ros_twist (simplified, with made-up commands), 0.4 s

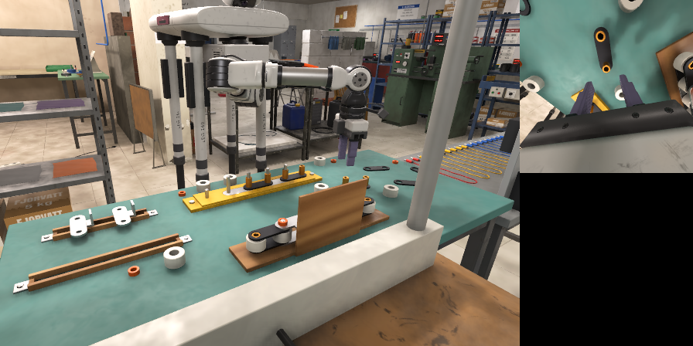R 738 8 94, 0 -1 -100, 91 -42 0, 47. Base. Camera 1289 -702 399, -75 54 -38, 58 81 2

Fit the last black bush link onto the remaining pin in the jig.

twist: {linear: {x: 0.040, y: 0.068, z: -0.030}, angular: {x: 0.02, y: 0.01, z: -0.12}}
gripper: {position: 0.047}
cmd_vel: {linear: {x: 0.000, y: 0.000}, angular: {z: 0.000}}
